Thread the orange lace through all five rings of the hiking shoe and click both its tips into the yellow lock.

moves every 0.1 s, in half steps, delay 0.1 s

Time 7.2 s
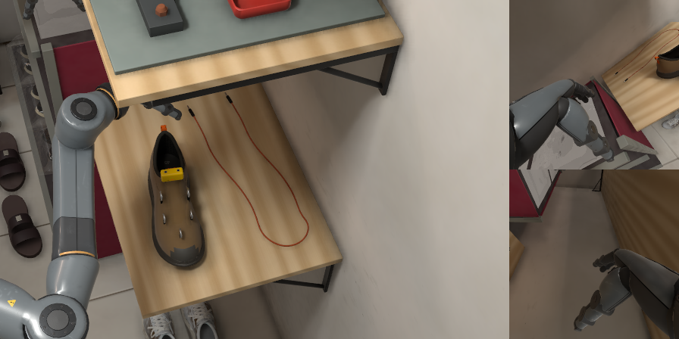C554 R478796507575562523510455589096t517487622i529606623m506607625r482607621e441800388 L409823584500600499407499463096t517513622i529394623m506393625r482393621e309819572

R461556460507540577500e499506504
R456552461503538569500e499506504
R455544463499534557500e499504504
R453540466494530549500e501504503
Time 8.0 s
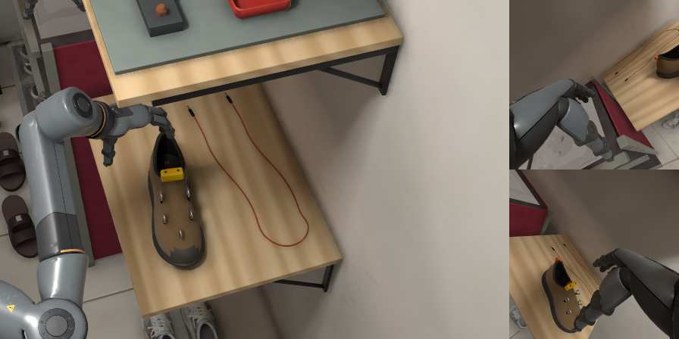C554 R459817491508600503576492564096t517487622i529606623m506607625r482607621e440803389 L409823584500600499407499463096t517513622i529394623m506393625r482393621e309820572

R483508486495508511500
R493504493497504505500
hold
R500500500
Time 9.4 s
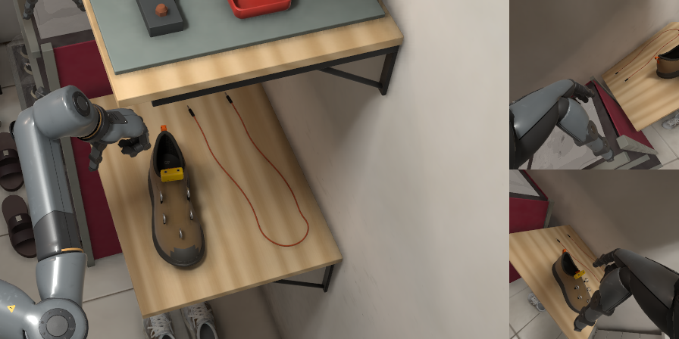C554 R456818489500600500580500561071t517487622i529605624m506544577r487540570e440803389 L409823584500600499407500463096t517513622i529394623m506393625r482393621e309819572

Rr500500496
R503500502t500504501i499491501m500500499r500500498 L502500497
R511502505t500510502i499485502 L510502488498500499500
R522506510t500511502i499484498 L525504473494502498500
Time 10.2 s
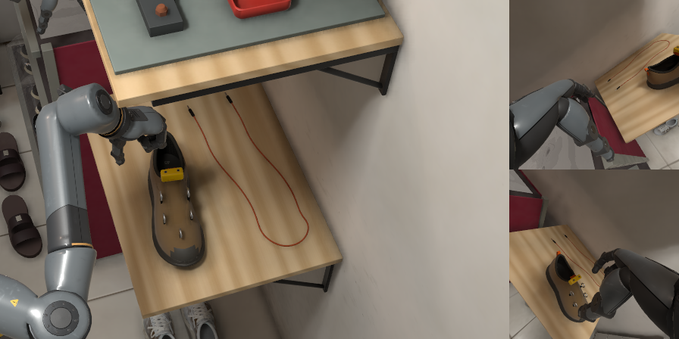C554 R468822494500600500580500561039t517506620i527579612m506544575r487540567e442803394 L422825571502600491406499467096t517513622i529394623m506393625r482393621e318819574

R567518530t500511487i499490497e508492527 L569512424484506495500
R567516532t500511492i500497499 L569512424486506493500
R568516531t500508498i500498500 L570512426486506493500
R568518531t500505499i499493498m500500499r500500499 L571512425484506495500
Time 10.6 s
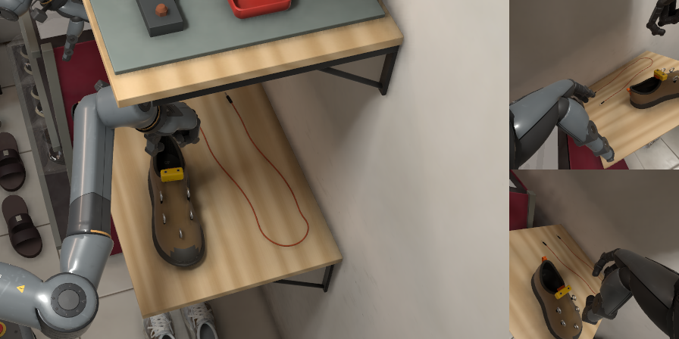C554 R482825501500600499580501561022t517519608i526572609m506544575r487540567e443802401 L437827554505598480404499471096t517513622i529394623m506393625r482393621e333822574

R568518531t500499500i500499500m500501500r500499500 L571512425486506496500
R567522530t500502499i500499500m500500501r500500501 L570514426487506494500
R567526530t500504499i500497499m500500499r500500499 L569520428486506493500
R562536529t501513496i499487494m500500497r500500497 L563532434486504496500
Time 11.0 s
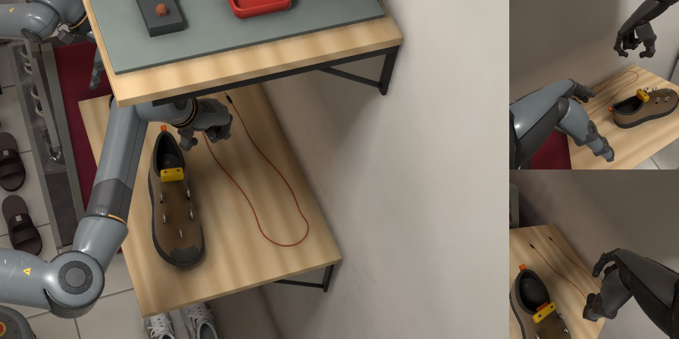C554 R497831508500600499580501561018t517522608i526568609m506544575r487540567e444801411 L453831537507595469403499476096t517513622i529394623m506393625r482393621e348826570

R557552526t500501500i500501500m500500499r500501500 L557548439488504497500
R552566522m500500501r500500501 L553560444489504495500
R544568520 L546564451490504493500
R537562517e490508534 L538558460492502495500
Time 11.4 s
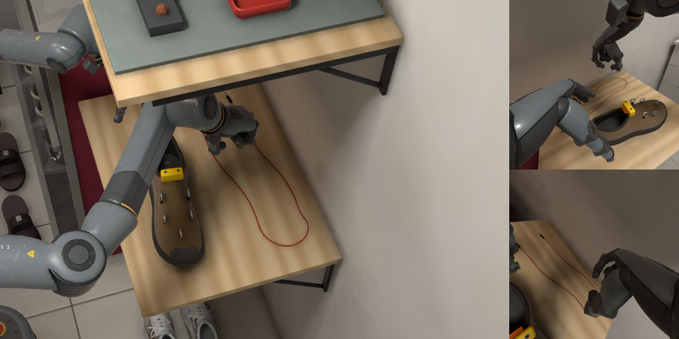C554 R509844513499600499580501561016t517524607i526568608m506544574r487540566e443803421 L465842525508592461402500479096t517513622i529394623m506393625r482393621e355831562

R526544512 L525542473495502497500
R514526507 L513526484
L506510494498500499500
R500502500
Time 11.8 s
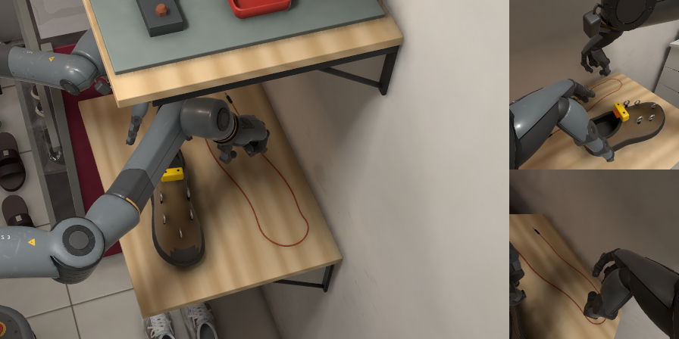C554 R513850514500600499580501561017t517523607i526569609m506544575r487540566e442804425 L469849520509591459402500480096t517513622i529394623m506393625r482393621e357833559

hold
hold
Le499508490
Le501526469
Le504538450
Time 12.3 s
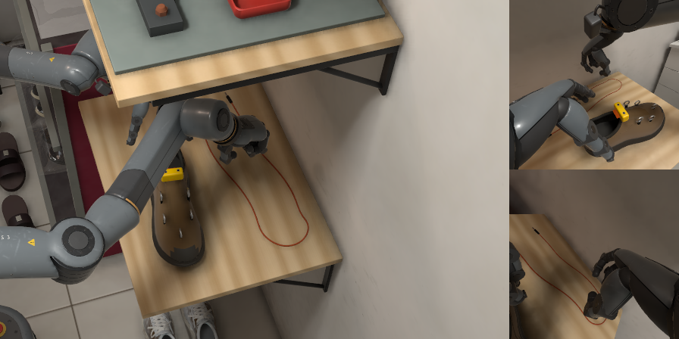C554 R513851514500600499580500561017t517523607i526569609m506544575r487540566e442804425 L469849521509591459402500480096t517513622i529394623m506393625r482393621e357836556

Le507540442
Le509536439
Le511534436
Le509524446
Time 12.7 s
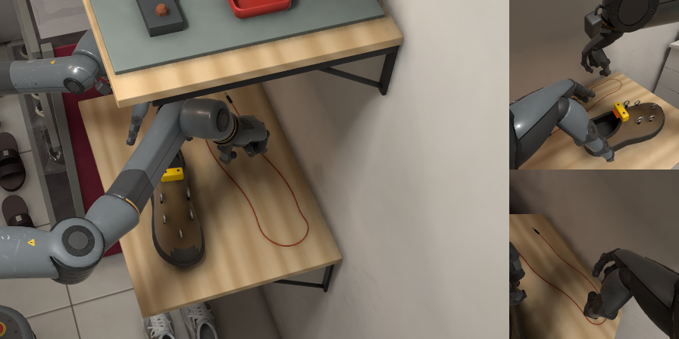C554 R513851514500600499580500561017t517523607i526569609m506544575r487540566e442804425 L469849521509590458402500480096t517513622i529394623m506393625r482393621e359844543

hold
hold
hold
L502510497
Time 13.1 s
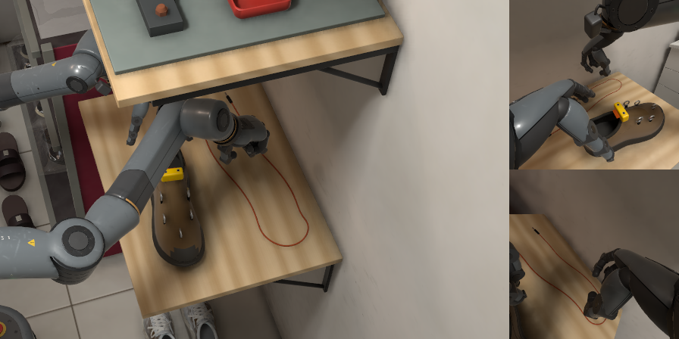C554 R513850514500600499580500561017t517523607i526569609m506544575r487540566e442804425 L469849521509591459402500480096t517513622i529394623m506393625r482393621e360845540

L507524493
L513542484
L516556479500498500500
L514562478
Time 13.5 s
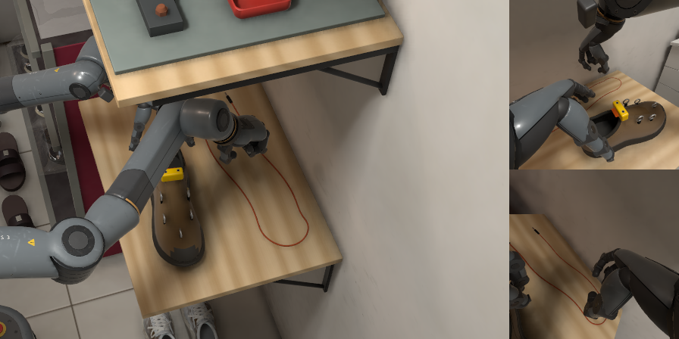C554 R513851514500600499580500561017t517523607i526569609m506544575r487540566e442804425 L471855518509591459402500480096t517513622i529394623m506393625r482393621e359847537

L511560476
L508558474
L505554477
L503544481e493504496
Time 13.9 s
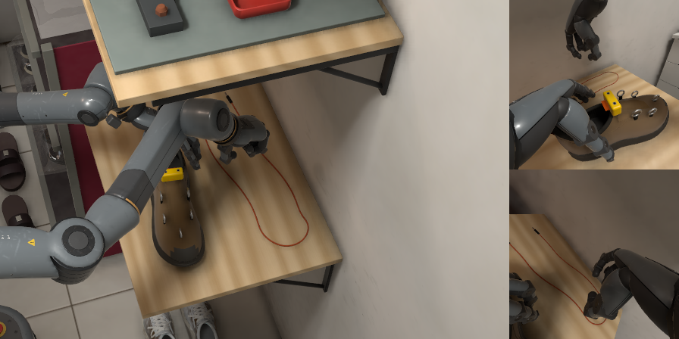C554 R513851514500600499580500561017t517523607i526569609m506544575r487540566e442804425 L473869513509591459402500479096t517513622i529394623m506393625r482393621e358849533

L503534485e497502501
L502524489e498502499
L502512494
hold
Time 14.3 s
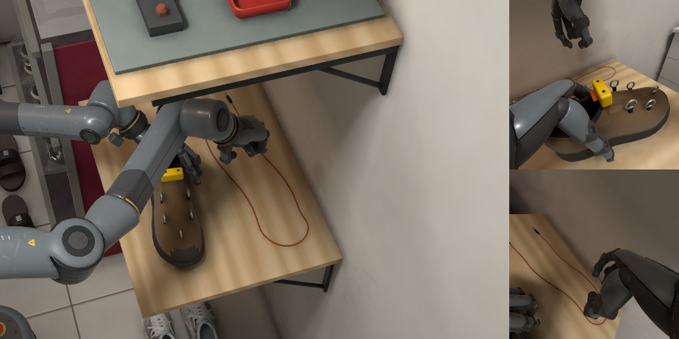C554 R513851514500600499580500561017t517523607i526569609m506544575r487540566e442804425 L474875510509591459402500479096t517513622i529394623m506393625r482393621e357849533

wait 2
Lt500496501i500504501m500505500r500505500
hold
Li500504501m500505500r500505500
Lt500494501i499506500m500505500r500505500
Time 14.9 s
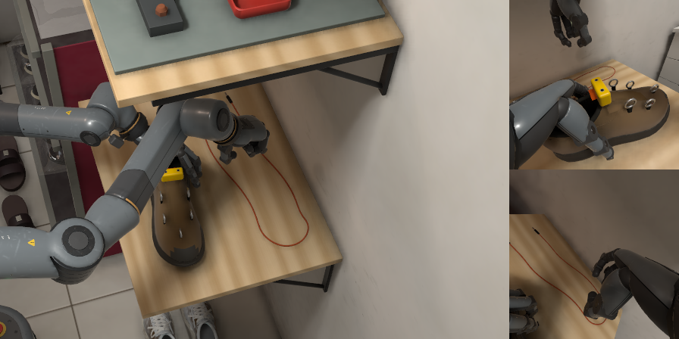C554 R513851514500600499580500561017t517523607i526569609m506544575r487540566e442804425 L474876510509591459402500479095t517509623i529398625m506397625r482398621e357849533

Lt500492501m500505500r500505500
Li500505500m500505500r500505500
Lt500495500i500505500m500505500r500505500
Lt500497500i499506500m500505500r500505500
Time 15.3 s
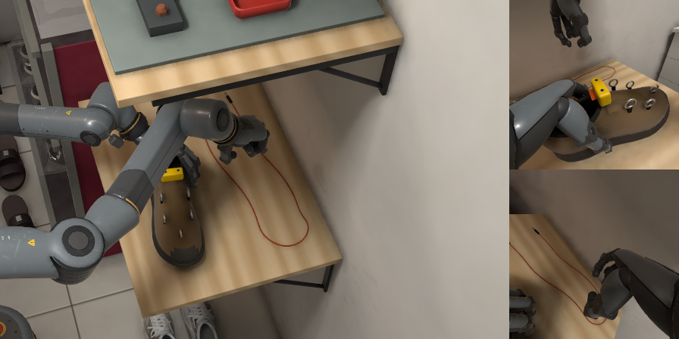C554 R513851514500600499580500561017t517523607i526569609m506544575r487540566e442804425 L474876510509591459402500479082t517501624i528404625m506403625r483403621e357849533

Lt500497500m500505500r500501500
Lt500496500i500505500m500505500
Li499505500m500505500r500499500
Lt500497500i499505500m500501500
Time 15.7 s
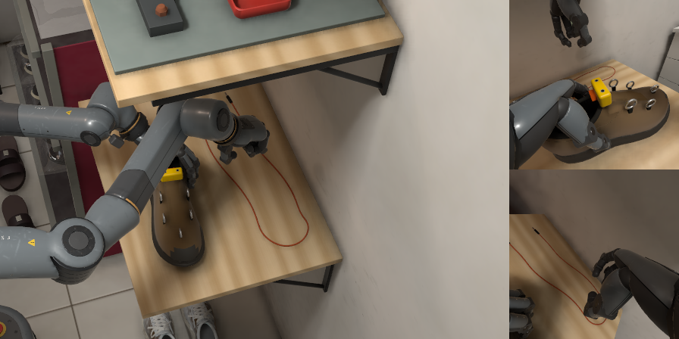C554 R513851514500600499580500561017t517523607i526569609m506544575r487540566e442804425 L474876510509591459402500479072t517498624i527411625m506408625r483405621e357849533

Lt500501500i500505500
Li500501500
Lt500480500i499510500m500506500r500503500
Lt502459494i498521498m500512499r500506501
Lt504445486i498530495m500517498r501508501
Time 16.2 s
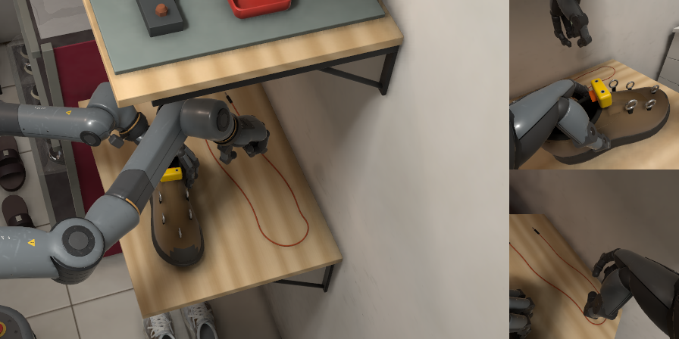C554 R513851514500600499580500561017t517523607i526569609m506544575r487540566e442804425 L474876510509591459402500479067t517496624i527415625m506410625r483406621e357849533

Lr501508500
Lt505448484i497532493m500519497
Li497532493m500519496r500508500
Lr500508500
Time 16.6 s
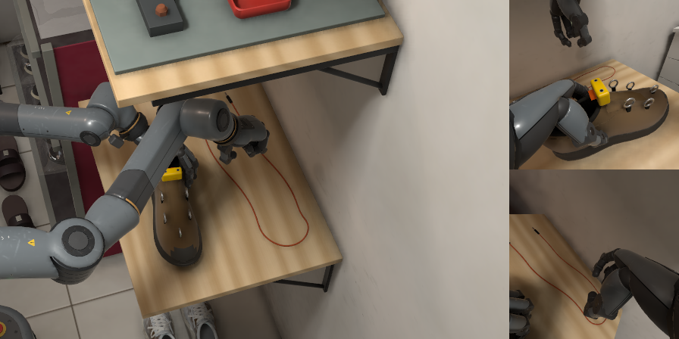C554 R513851514500600499580500561017t517523607i526569609m506544575r487540566e442804425 L474876510509591459402500479059t516490624i527417625m506412625r483409621e357849533

Lr500509500
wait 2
L498494499
L498488499
R497502501 L493480500
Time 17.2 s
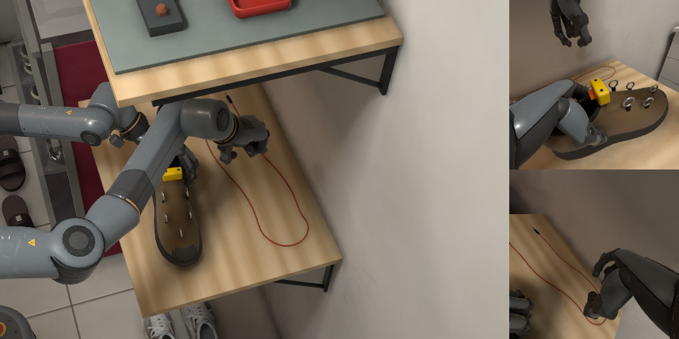C554 R513851514500600499580500561017t517523607i526569609m506544575r487540566e442804425 L474875510509591459402500479058t516489624i527417625m506413624r484410621e357849533

R496506502 L484472506
R494516506 L465472513500496500500
R491526506 L444476520500494500500t507451484m500517497r500508500
R489536509 L425486527498494499500
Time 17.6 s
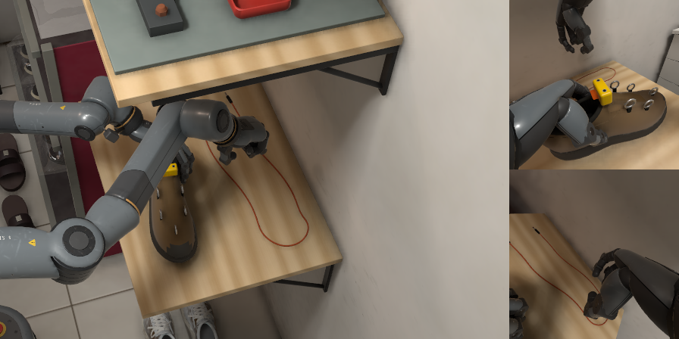C554 R512853515500600499580500561017t517523607i526569609m506544575r487540566e441806426 L468871512509591459403500477058t516489624i527418625m506413624r484410621e351851535

R488542511 L413492531498494499500
R487542513 L413496531500494500500
R488544511 L419494528500494500500
R486552515 L435496522497494501500
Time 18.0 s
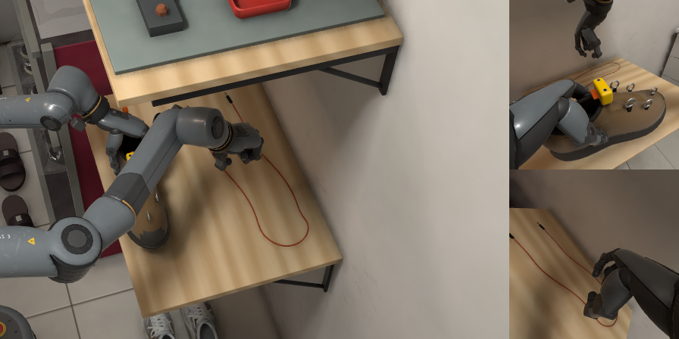C554 R510862518500600499580500561017t517523607i526569609m506544575r487540566e439810429 L450870519512591460404501472058t517490624i527418625m506413624r484411621e333853536

R486556515 L456496516497496501500
R486554515 L477496509
R488550514
R491538511 L498498499
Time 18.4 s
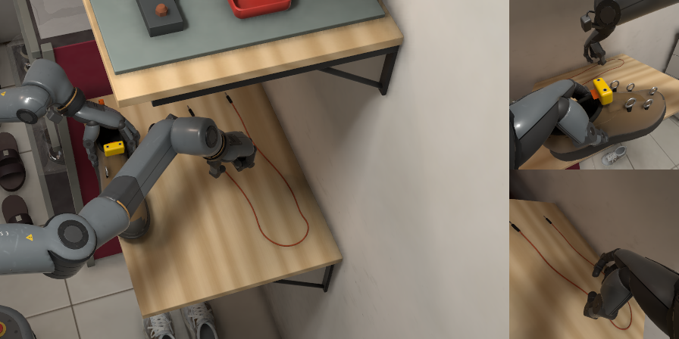C554 R507875521500600499579501561017t517523607i526569609m506544575r487540566e435814434 L442869522513591460405500469058t517490624i527418625m506413624r484411621e327853536

R494524506
R496510502
hold
hold
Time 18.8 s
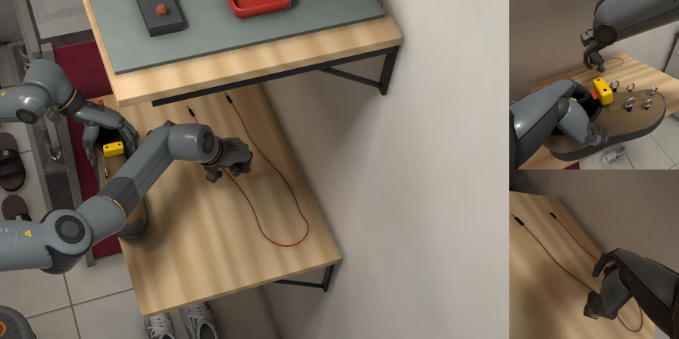C554 R505879522500600499580501561017t517523607i526569609m506544575r487540566e434815436 L442869522513591460405500470058t517490624i527418625m506413624r484411621e327853536

hold
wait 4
Re509486494
R499498497e518472490
Re521464490
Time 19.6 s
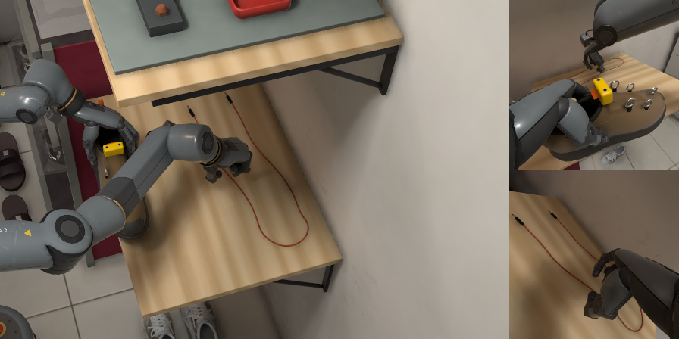C554 R505879522500600499579500561017t517523607i526569609m506544575r487540566e436812435 L442869522513591460405500470058t517490624i527418625m506413624r484411621e327853536

R499500497e518462495 Lr499508500
R499500497e516462501 Lr499508500
R501498498e514454504 Lr499508500
R501498498e512456508 Lr499508500
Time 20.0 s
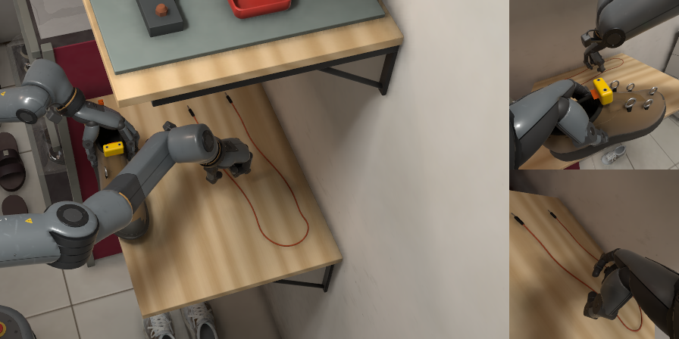C554 R505879522500600500579500561017t517523607i526569609m506544575r487540566e439803435 L442869522513591460405500470058t517490624i527418625m506413624r484411621e327853536

R502498497500502500500e508458510 Lr499508500
R501500496e506458513 Lr499508500
Re502458518 Lr499508500
R501498498e497460522 Lr499508500
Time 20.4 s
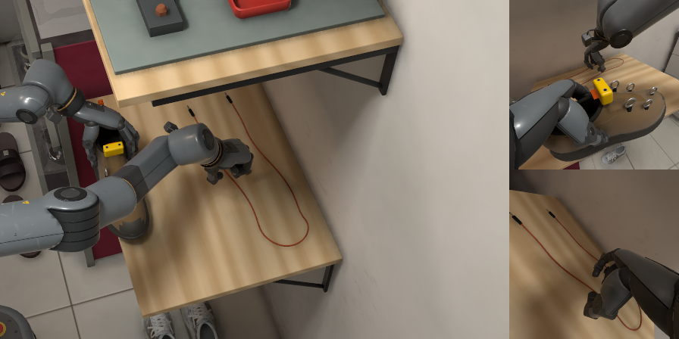C554 R505879522500600500579500561017t517523607i526569609m506544575r487540566e441794438 L442869521513591460405500470058t517490624i527418625m506413624r484411621e327853536

R501496498e496464524 Li498530493r499508500
R501498498e491464525 Lr499508500
R503502499e490482522 Li498530493r499508500
R507506504501498498500e492510512 Li498530493r499508500
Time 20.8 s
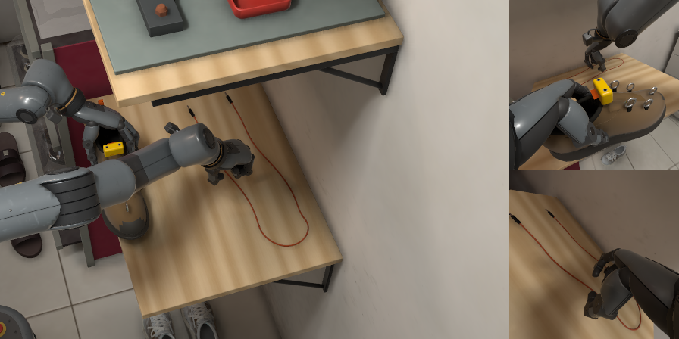C554 R505879522499600500579501561017t517523607i526569609m506544575r487540566e439788443 L442869522513591460405500470058t517490624i527418625m506413624r484411621e327853536

R512514510500496500500e484542513 Li498530493r499508500
R517520514500496500500 Li498530493r499508500
R516518520501494498500 Li498530493r499508500
R508520513 Li498530493r499508500
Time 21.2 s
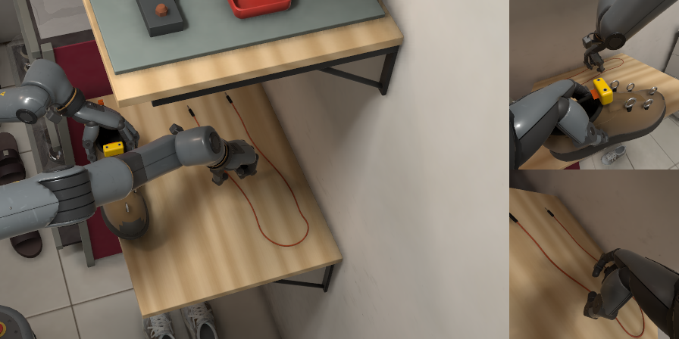C554 R509883524500600500578500563017t517523607i526569609m506544575r487540566e433799449 L442869521513591460405500470058t517490624i527418625m506413624r484411621e327853536

R499520497500498500500e463548531 Li498530493r499508500
R497514493e486526507 Li498530493r499508500
Re502508497 Li498530493m500516498r499508500
Li498530493r499508500
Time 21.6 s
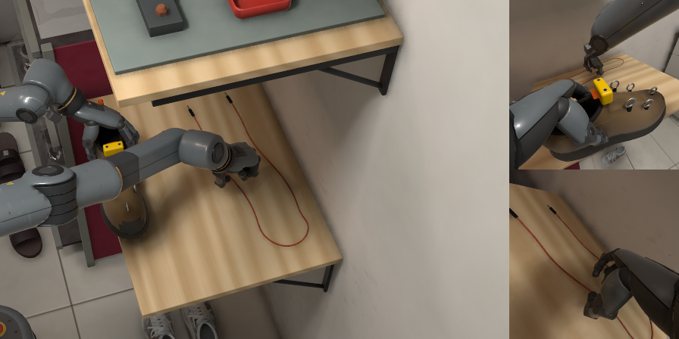C554 R509887524500600500577500564017t517523607i526569609m506544575r487540566e429806451 L442869522513591460405500470058t517490624i527418625m506413624r484411621e327853536

R500500500 Li498530493r499508500
Li498530493r499508500
Li498530493r499508500
Li498530493r499508500
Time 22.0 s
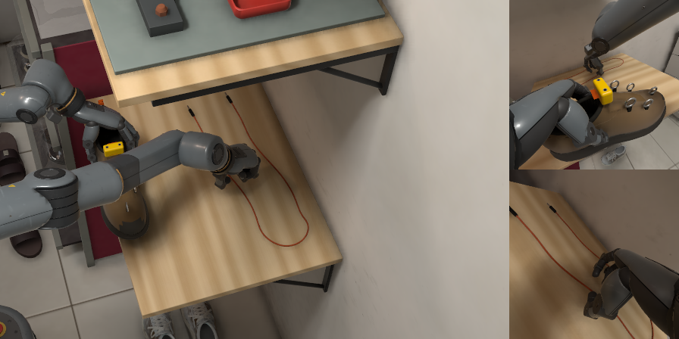C554 R509887524500600500577500564017t517523607i526569609m506544575r487540566e429806451 L442869522513591460405500470058t517490624i527418625m506413625r484411621e327853536

Li498530493r499508500
Li498530493r499508500
Li498530493r499508500
Li498530493r499508500
Li498530493r499508500
Li498530493r499508500
Li498530493r499508500
R500498500e510496492 Li498530493r499508500
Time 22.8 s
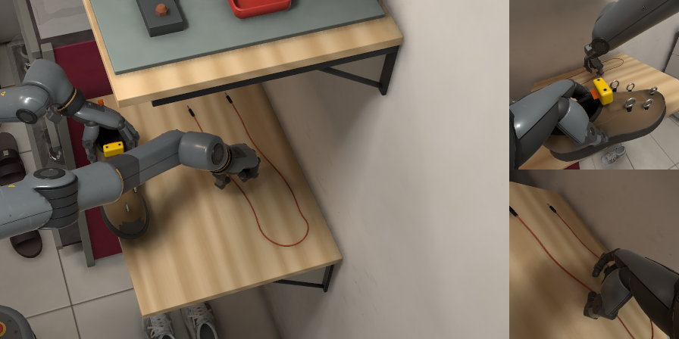C554 R509887524500600500577500564017t517523607i526569609m506544575r487540566e429806451 L442869521513591460405500470058t517490624i527418625m506413625r484411621e327853536

Re520492480 L500494500i498530493r499508500
R499498497500502500500e529490474 L500494500i498530493r499508500e507518504
Re529492474 Li498530493r499508500e506524506
R499500497e524498478 Li498530493r499508500e510528507
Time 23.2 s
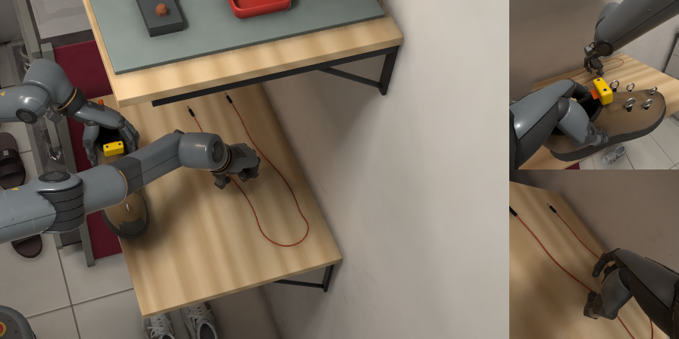C554 R509887524500600500577500563017t517523607i526569609m506544575r487540566e434804447 L442869521513591460405500470058t517490624i527418625m506413625r484411621e328856536

Re518502483 Li498530493r498508500e508528505
R498500499e512502489 L499496502i498530493r498508500e507522504
Re506502494 Li498530493r498508500e503512502
Li498530493r498508500
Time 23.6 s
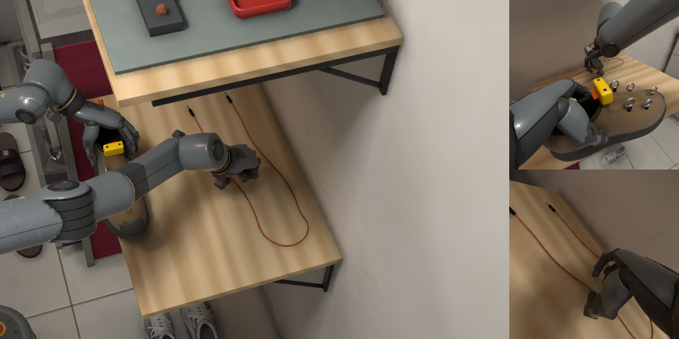C554 R509887524500600500577500563017t517523607i526569609m506544575r487540566e437804444 L442869522513591460405500470058t517490624i527418625m506413625r484411621e330861537

Li498530493r498508500
L498498499i498530493r498508500
Li498530493r498508500
Li498530493r498508500
R499502497 Li498530493r498508500
R499506497 Li498530493r498508500
